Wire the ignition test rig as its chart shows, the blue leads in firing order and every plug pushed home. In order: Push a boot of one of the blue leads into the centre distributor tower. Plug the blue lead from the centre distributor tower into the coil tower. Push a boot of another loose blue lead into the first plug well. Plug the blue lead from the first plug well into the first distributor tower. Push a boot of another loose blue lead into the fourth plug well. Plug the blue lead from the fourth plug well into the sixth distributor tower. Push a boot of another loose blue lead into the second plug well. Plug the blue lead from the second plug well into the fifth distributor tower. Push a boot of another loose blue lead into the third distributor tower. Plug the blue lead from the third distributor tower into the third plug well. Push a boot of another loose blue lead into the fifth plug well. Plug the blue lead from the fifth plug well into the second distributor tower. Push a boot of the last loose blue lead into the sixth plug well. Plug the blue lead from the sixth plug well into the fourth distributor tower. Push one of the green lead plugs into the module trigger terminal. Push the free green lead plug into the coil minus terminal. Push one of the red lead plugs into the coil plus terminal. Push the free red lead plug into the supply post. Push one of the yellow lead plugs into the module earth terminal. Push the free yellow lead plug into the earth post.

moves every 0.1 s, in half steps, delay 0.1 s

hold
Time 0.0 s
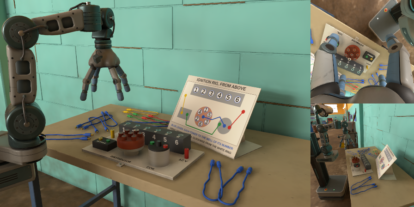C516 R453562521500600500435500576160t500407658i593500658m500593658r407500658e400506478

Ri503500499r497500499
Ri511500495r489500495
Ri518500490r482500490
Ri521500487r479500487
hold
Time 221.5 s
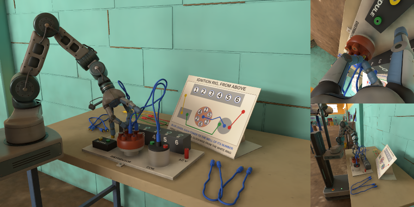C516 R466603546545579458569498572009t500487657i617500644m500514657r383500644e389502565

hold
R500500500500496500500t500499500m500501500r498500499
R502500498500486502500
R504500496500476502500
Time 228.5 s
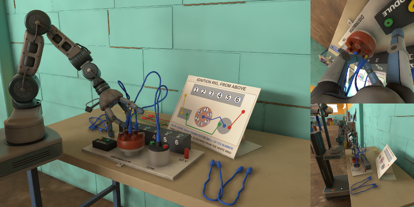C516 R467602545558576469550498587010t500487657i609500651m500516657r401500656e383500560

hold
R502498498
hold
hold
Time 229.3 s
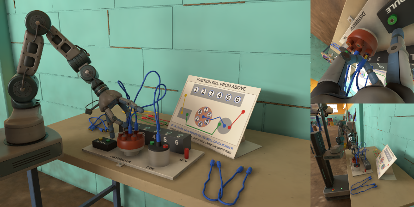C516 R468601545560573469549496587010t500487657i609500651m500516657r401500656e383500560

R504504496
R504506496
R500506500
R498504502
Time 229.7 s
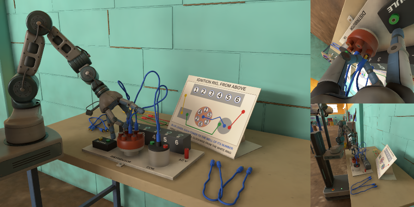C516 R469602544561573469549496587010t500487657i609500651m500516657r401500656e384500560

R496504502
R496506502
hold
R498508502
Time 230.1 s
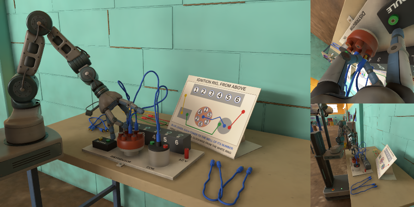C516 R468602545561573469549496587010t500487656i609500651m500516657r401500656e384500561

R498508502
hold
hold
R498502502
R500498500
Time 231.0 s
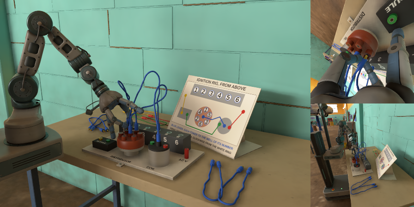C516 R468602544559573466554496584010t500487656i609500650m500516657r401500656e385501562

R502502500500522502500
R502504500500510500500
R498506500
hold
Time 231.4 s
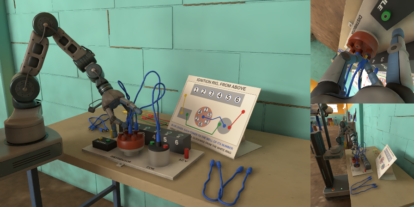C516 R468602544553574459565496576010t500487656i609500650m500516657r401500656e388502564

R498504502
R498504502
R498504502
R498504502
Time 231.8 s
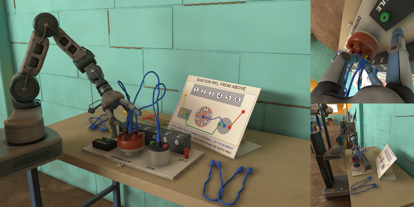C516 R468603545553574459565495576010t500487656i609500650m500516657r401500656e389502565

hold
hold
hold
hold
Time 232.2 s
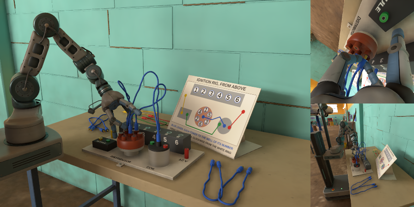C516 R468603545553574459565495576010t500487656i609500650m500516657r401500656e389502565

hold
R498504502503500506500
R496504504509500511500
R494504503511500513500
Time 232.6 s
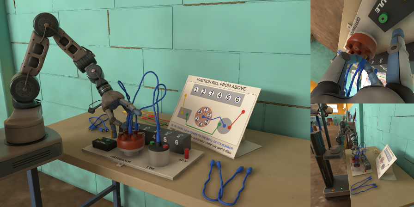C516 R468603545551577461565496576010t500487656i609500650m500516657r401500656e388502564

R491504505511500513500
R496502504507500509500
hold
hold
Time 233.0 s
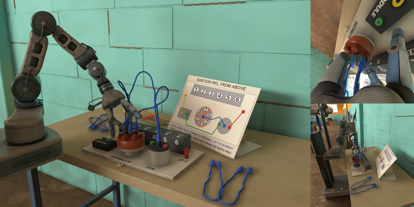C516 R467604546546581465565496576010t500487656i609500650m500516657r401500656e388501562

hold
hold
hold
hold
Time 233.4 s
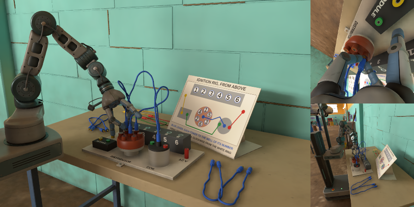C516 R467604546546581465565496576010t500487656i609500650m500516657r401500656e388501562

hold
hold
hold
hold
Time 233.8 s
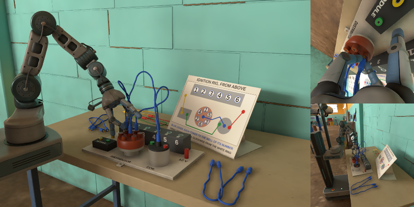C516 R467604546546581465565496576010t500487656i609500650m500516657r401500656e388501562

hold
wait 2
R500504500t500514492i501500499m500476486
R500508500t500519489m500469480
R500510500t500519488m500468479
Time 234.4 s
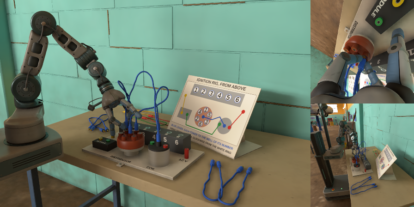C516 R467604546546581465565496576009t500488656i609500650m500516657r401500656e388501562

R498510500t500519488
hold
hold
Rm500468478
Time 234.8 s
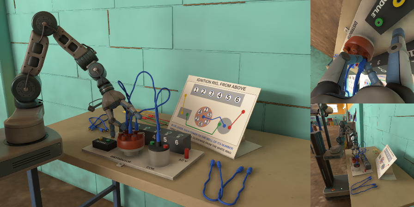C516 R467605546547581465565496576009t500488656i610500650m500516657r401500656e388501562

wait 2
R500502500t500518489m500469479
R502500498m500469480
R502498498t500514492i502500498m500474484r496500497
Rt500504497i509500493m500488493r487500492
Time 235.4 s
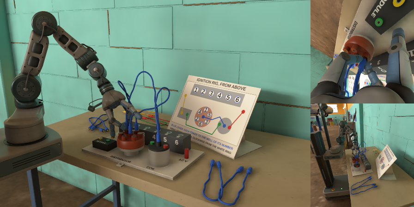C516 R467604546546581465565496576009t500488656i610500650m500516657r401500655e388501562

Rt500495501m500500499r482500488
Rt500494501m500503500r481500487
Rt500494501i508500493r485500488
Rm500502500
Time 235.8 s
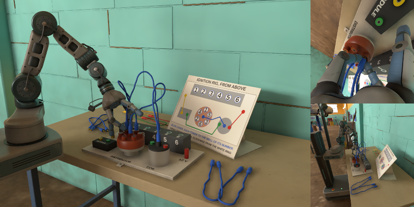C516 R467604545546581465565496576016t500483657i618500643m500518657r383500644e389501562

R500494500498500502500t500499500r495500496
R500488502495502506500t500503500m500497500
R502490502495502506500t500504500i501500499m500495500
Rt500504500
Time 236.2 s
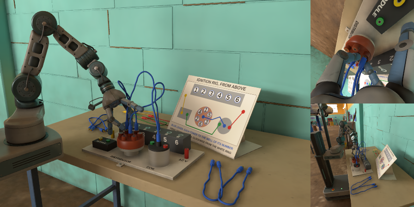C516 R467603546544582463566499575017t500482657i623500639m500518658r376500638e389501563

Rt500504500m500500499
Rt500504500
Rt500505497i499500501m500490495r501500501
R500500500t500510493i494500505m500477488r504500504
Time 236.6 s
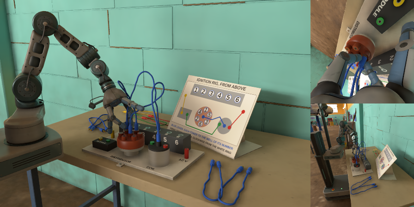C516 R467603546543582462566500575013t500486658i624500638m500518657r376500638e389501563

Rt500516489i493500506m500468480r507500506
Ri493500506m500470482r507500506
Rt500517490i493500505r507500506
Ri493500505m500472482r507500505
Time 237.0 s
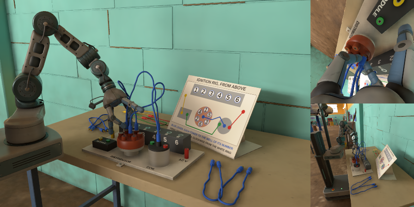C516 R467603546543582462566500575009t500486656i617500644m500514657r382500644e389501563

Ri493500505r507500505
Ri493500505r507500505
Ri493500505r507500505
Ri493500504r507500504
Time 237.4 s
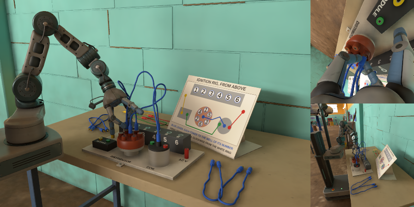C516 R467603546543582462566500575009t500486656i609500650m500514657r390500649e389501563

Ri494500504r503500502
hold
Ri496500502m500471481r502500501
R498502500t500520487i500500499m500468477r501500501
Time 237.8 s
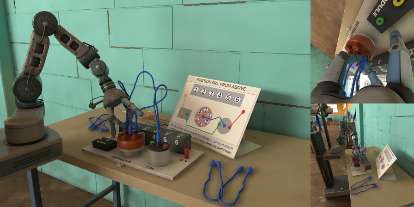C516 R467603546543582462566500575009t500486656i603500654m500514657r394500652e389501563

R498508500i501500499m500467477
R498512500i499500500r501500500
R498516500i495500502r498500499
R498520500
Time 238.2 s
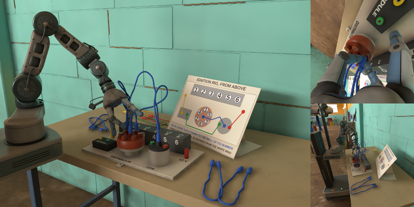C516 R467603546544581462566499575009t500487655i602500654m500514657r395500653e390501563

R498522500r501500500
R498522500r500500499
hold
Rr504500502
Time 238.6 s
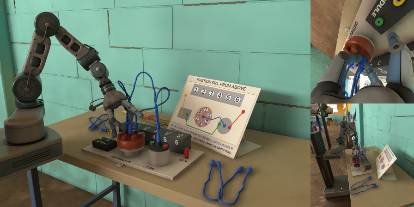C516 R467605546544581462566499575008t500487655i597500656m500514657r394500651e391502564

Rr508500504
hold
hold
Rr504500502
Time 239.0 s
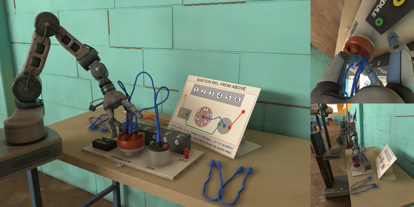C516 R467605546544581462566499575008t500487655i597500656m500514657r399500654e391502564

hold
hold
R498506500
R498500500t500519488
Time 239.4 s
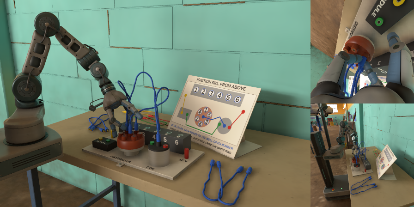C516 R467605546544581462566499575008t500487655i597500656m500514657r401500655e390502563

R498498500t500513492i507500497m500476484r495500497
Rt500501499i518500490m500493495r485500491
Rt500493502i521500487m500506500r480500488
Rt500492502i517500488m500508501r480500486
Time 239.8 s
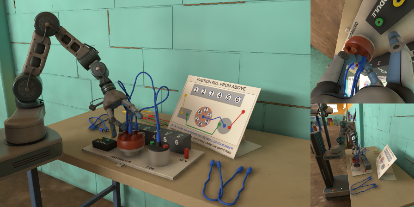C516 R467605546543582462566499575011t500485656i608500651m500515656r393500651e390501563

Rt500491502i512500490m500508501r485500488
R500500500t500496501i508500493m500505501r493500493
Rt500499500i505500496m500501500r497500497
R500498500t500501500
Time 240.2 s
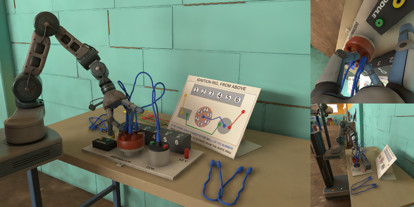C516 R467604546543582462566500575027t500477658i623500639m500523657r376500638e390501563

R495486506
R489472511
R474454521502500502500
R460444532504500504500
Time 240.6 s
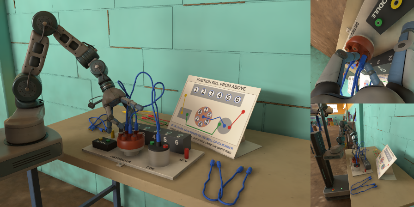C516 R465600547543582462566500575026t500478658i624500638m500522657r376500638e384500562

R445448546507500509500
R432458555511500513500
R425462559512502515500
R423464560514500518500
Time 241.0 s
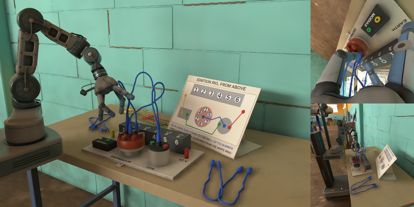C516 R452590558538587468566499575026t500478658i624500638m500522657r376500638e370497558

R423466562514496520500
R423468562514490524500
R420474568513472532500
R422480572512452537500
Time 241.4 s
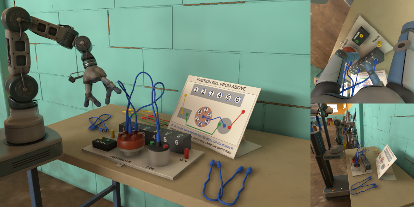C516 R436583571526594479561501579026t500478658i624500638m500522657r376500638e361496553

R426488573514436540500
R435494568516432538500
R451496549515444530500
R469498531512462519500
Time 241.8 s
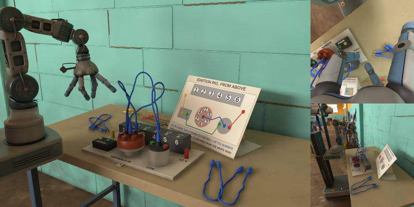C516 R420581586507600495520504598026t500478658i624500638m500522657r376500638e358496551

R482498516509480511500
hold
hold
hold
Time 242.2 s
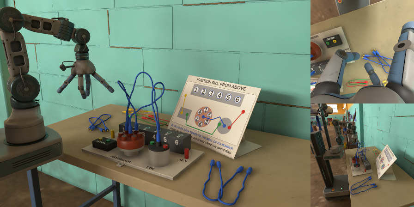C516 R417580589501600500508500600026t500478658i624500638m500522657r376500638e358497551

hold
R507502511500482500500
R514502522500460500500
R521500534500436500500e528500523
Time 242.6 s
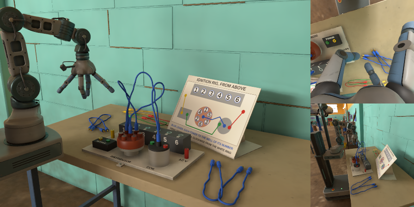C516 R417580590500600500503500600026t500478658i624500638m500522657r376500638e359496552

R526500541500418500500e533500530
R525500545500410500500
R527500547500408500500
R527502547500408500500
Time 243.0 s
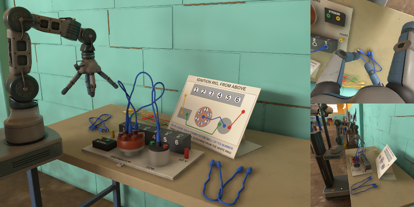C516 R423580599500600500442500582026t500478658i624500638m500522657r376500638e369497559

R527504545502410500500
R527510545502410500500
R527520545502410500500
R526542543500416500500
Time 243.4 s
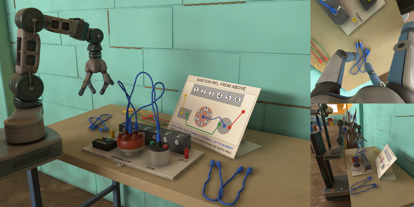C516 R429582609500600500404500527026t500478658i624500638m500522657r376500638e378498565

R522564537500428500500
R516580524502452500500
R507586511502476498500e523520529
R502586502
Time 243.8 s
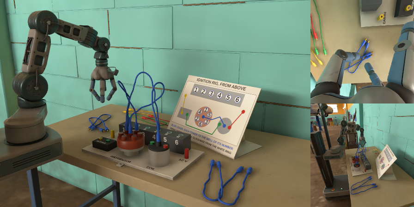C516 R433596616499600499402499482026t500478658i624500638m500522657r376500638e386501572

R498580500
R500562498
R498542498
R498520498
